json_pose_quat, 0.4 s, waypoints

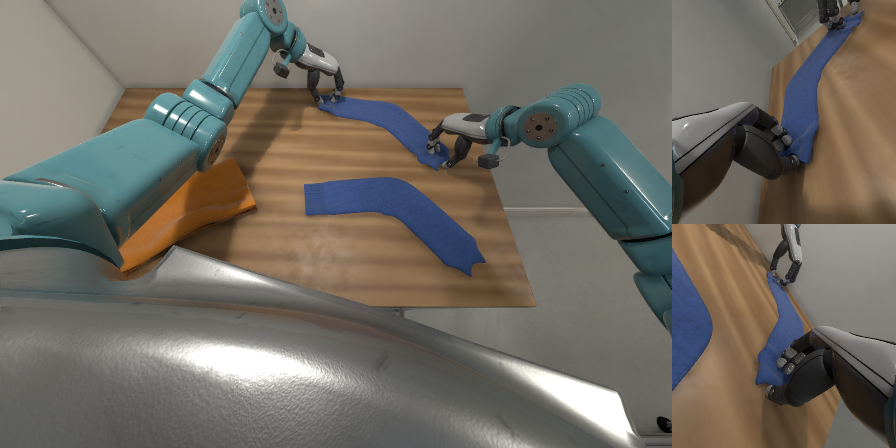R 562 -110 866, 3 4 -100, 71 70 5, 32, tips 15 22 125, 21 69 126, 4 68 126. L 670 207 865, 3 -4 -100, -61 79 -5, 19, tips 16 -31 123, 21 -65 125, 4 -66 125. Base. Camera 144 17 1285, 39 12 -91, 30 -96 0
{"right": {"position": [0.562, -0.110, 0.866], "rotation": [0.008, 0.385, 0.923, 0.024], "gripper": 0.032, "thumb": [0.015, 0.022, 0.125], "index": [0.021, 0.069, 0.126], "middle": [0.004, 0.068, 0.126]}, "left": {"position": [0.670, 0.207, 0.865], "rotation": [0.007, -0.320, 0.947, -0.023], "gripper": 0.019, "thumb": [0.016, -0.031, 0.123], "index": [0.021, -0.065, 0.125], "middle": [0.004, -0.066, 0.125]}, "base": [0.000, 0.000, 0.000]}

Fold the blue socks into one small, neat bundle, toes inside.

{"right": {"position": [0.568, -0.105, 0.861], "rotation": [0.007, 0.384, 0.923, 0.024], "gripper": 0.013, "thumb": [0.015, 0.030, 0.125], "index": [0.021, 0.059, 0.126], "middle": [0.004, 0.058, 0.126]}, "left": {"position": [0.676, 0.201, 0.860], "rotation": [0.006, -0.319, 0.947, -0.022], "gripper": 0.000, "thumb": [0.018, -0.055, 0.115], "index": [0.020, -0.049, 0.120], "middle": [0.004, -0.057, 0.122]}}
